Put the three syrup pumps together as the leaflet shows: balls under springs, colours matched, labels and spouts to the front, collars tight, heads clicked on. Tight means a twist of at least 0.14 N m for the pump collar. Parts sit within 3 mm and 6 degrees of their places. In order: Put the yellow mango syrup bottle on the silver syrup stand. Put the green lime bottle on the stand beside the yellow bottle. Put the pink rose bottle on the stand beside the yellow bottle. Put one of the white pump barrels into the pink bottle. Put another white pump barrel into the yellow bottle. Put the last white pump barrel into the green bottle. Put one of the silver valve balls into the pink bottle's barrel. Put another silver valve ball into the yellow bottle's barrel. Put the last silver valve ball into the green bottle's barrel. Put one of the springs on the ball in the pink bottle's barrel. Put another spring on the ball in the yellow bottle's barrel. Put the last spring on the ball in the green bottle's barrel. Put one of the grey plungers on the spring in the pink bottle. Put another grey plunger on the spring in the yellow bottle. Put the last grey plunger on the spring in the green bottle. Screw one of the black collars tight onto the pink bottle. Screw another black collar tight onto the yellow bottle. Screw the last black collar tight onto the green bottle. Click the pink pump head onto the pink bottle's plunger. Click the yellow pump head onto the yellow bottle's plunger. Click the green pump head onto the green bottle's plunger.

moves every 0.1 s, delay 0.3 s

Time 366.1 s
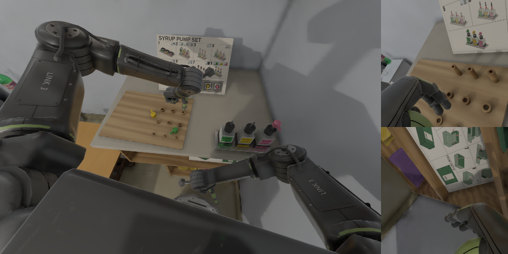C557 R534683279544575451529540587096t515488623i521606624m504606625r487607622l472604602e570595283 L488615359502600502564500424042t515482625i523425625m506425625r490460566l479461560e432540328 E516556

L459520512500467501500e494514499
L462522511500467501500e497517499
L465523510500468500500e500519500
L472524507499470500500e504519500
L480523505499473500500
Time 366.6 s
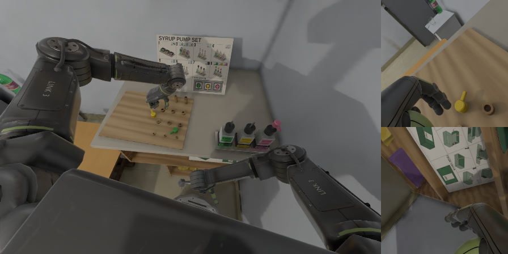C557 R534683279544575451529540587096t515488623i521606624m504606625r487607622l472604602e570596282 L463627366500600501597500476042t515482625i523425625m506425625r490460566l479461560e426547327 E516556

L490520503500482500500
L497517500500491501500
L501508499
L501502498501499500500
hold
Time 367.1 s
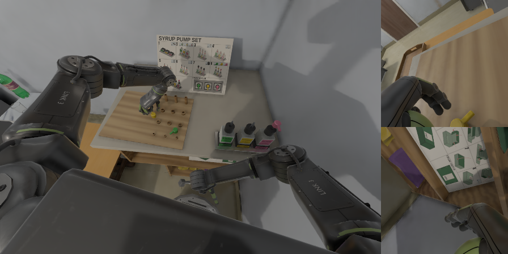C557 R534683279544575451529540587096t515488623i521606624m504606625r487607622l472604602e570596282 L449641370500600500596500529042t515482625i523425625m506425625r490460566l479461560e428557327 E516556

hold
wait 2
L501498499
L502498499
hold
hold
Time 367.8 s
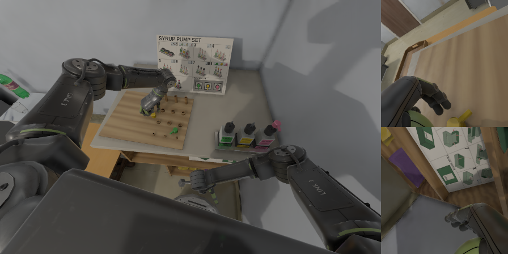C557 R534683279544575451529540587096t515488623i521606624m504606625r487607622l472604602e570596282 L449643370500600500595500530042t515482625i523425625m506425625r490460566l479461560e429559327 E516556

hold
L500503498t500494500i500505500m500505500
L499507498
L500509498t500494500i500505500m500505500
L500509498t500495500i500505500m500505500
L500506499t500495500i500505500m500505500
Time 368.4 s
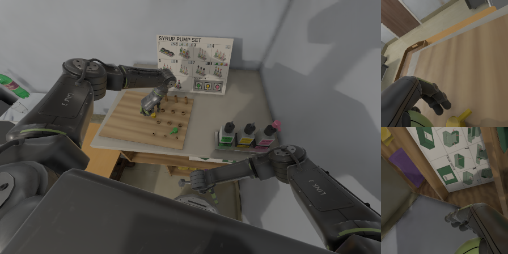C557 R534683279544575451529540587096t515488623i521606624m504606625r487607622l472604602e570596282 L449643370500600500595500530040t515481625i523425626m506426625r490460566l479461560e430560327 E516556

L500503499t500495500i500505500m500505500
L501501499t500495500i500505500m500505500
Lt500495500i500505500m500505500
Lt500499499i500501499m500501499
Lt501491497i500504498m500504498r500500499l500499499
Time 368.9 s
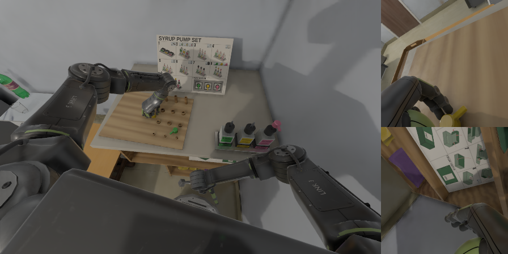C557 R534683279544575451529540587096t515488623i521606624m504606625r487607622l472604602e570596282 L449648370500600500595500530023t515472625i523434626m506434625r490460566l479461560e431562327 E516556

Lt501483495i499507498m500507497r500500497l500500497
Lt502479493i499510497m500509496
L500497498500501500500r500500497l501500497
L501490498500505500500i498511497m500510496r500500497l501499497
L503481497500510500500
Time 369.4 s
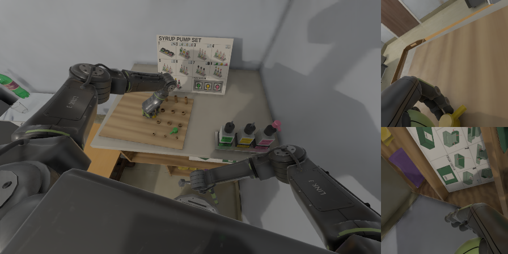C557 R534683279544575451529540587096t515488623i521606624m504606625r487607622l472604602e570596282 L449648370500600500595500530019t515470624i524436625m506436625r491460565l479461559e431563327 E516556

L511473495500519500500r500500497l500500498
L519469493500528500500t502481494r499500497l500500498e492474501
L527468490500532500500
L531470487500533500500r500499498l500499498
L535472486500534500500
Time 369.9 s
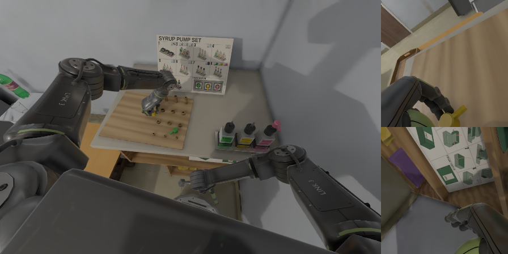C557 R534683279544575451529540587096t515488623i521606624m504606625r487607622l472604602e570596282 L451641369500600500599500514018t515469624i524436625m507437625r491460560l479460555e427557326 E516556

L538474486500534500500
L540476486500534499500r499499499l500499499e506481501
L541477485500534499500e508481501
L542477484501534500500e509483501
L543478484501534500500r500499499e509486501
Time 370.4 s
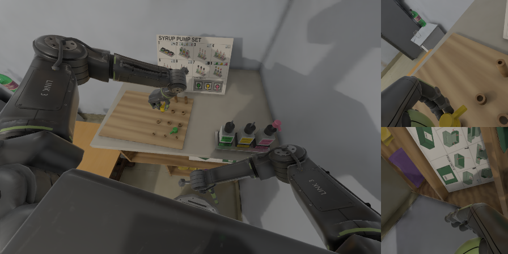C557 R534683279544575451529540587096t515488623i521606624m504606625r487607622l472604602e570595283 L466627364500600500591500459018t515469624i524436625m507437625r491460558l479459552e426545327 E516556

L543479484500534499500e509485500
L543480484500534499500
L543481484500534499500
L544481484500534499500
L544483483500534499500e511489500
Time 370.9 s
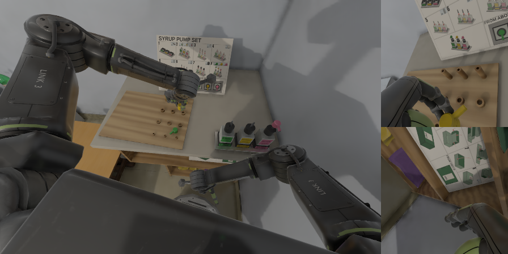C557 R534683279544575451529540587096t515488623i521606624m504606625r487607622l472604602e570596282 L491614356500600500541500409018t515469624i524436625m507437625r490458556l478459551e431536327 E516556

L544483484500534499500
L544484484500534499500
L543485484500534499500
L542485484500534499500e515494500
L542486485500534499500e517494500
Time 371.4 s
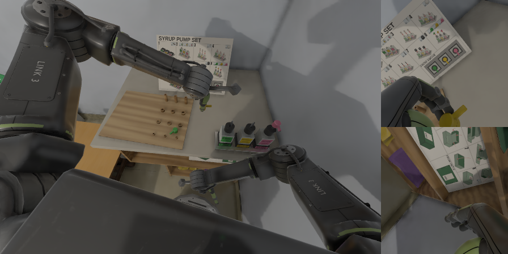C557 R534683279544575451529540587096t515488623i521606624m504606625r487607622l472604602e570596282 L515605347500600500478500403018t515469624i524436625m507437625r490458556l478459551e436530327 E516556

L541487485500534499500e518497500
L540489486500533499500e520501501
L539490486500533498500e522504501
L538491487500534498500e523511502
L535494488500534499500
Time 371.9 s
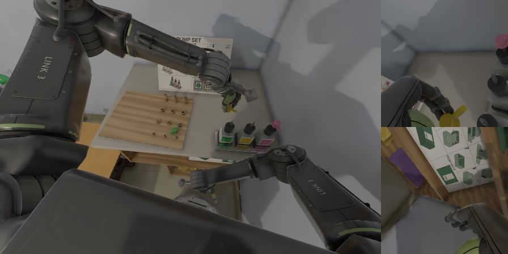C557 R534683279544575451529540587096t515488623i521606624m504606625r487607622l472604602e570596283 L538598339499600500423499436018t515469624i524436625m507437625r490458556l478459551e445527327 E516556

L531496489500534499500
L524500491500532499500
L517503493500528499500
L509507495501519499500
L503509497501511499500
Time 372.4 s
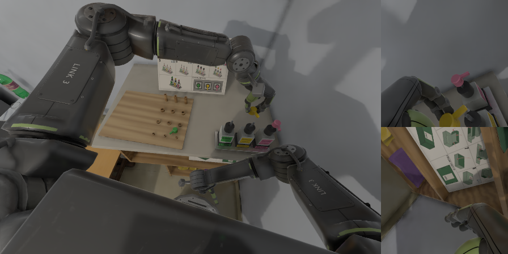C557 R534683279544575451529540587096t515488623i521606624m504606625r487607622l472604602e570595283 L558594332499600500400499494018t515469624i524436625m507437625r490458556l478459551e458535329 E516556

L500506499t503481494m499509497r500499499
hold
hold
L499499499500500500500
hold
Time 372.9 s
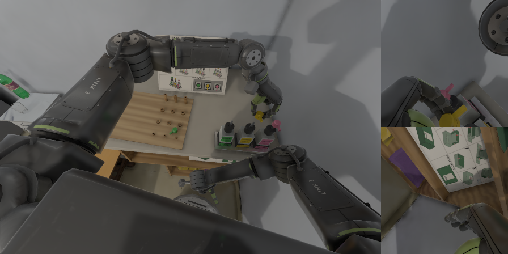C557 R534683279544575451529540587096t515488623i521606624m504606625r487607622l472604602e570595282 L563598330500600500403500526018t515469624i524436625m507437625r490458556l478459551e465545328 E516556

L499500499
L499506500499501500500
L499513500498502500500
L500514500
L500512500e500506499
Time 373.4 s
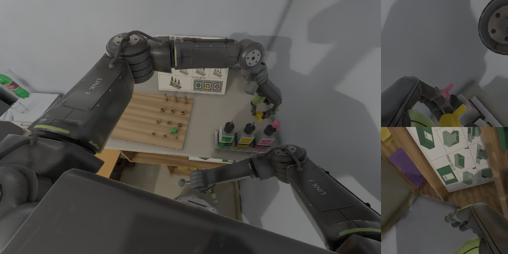C557 R534683279544575451529540587096t515488623i521606624m504606625r487607622l472604602e570595283 L562598331500600500403500526018t516470624i524436626m506437625r490457556l478459551e465545328 E516556

L499509499e502502500
L499507499
L499505498
L500502499
L499504499
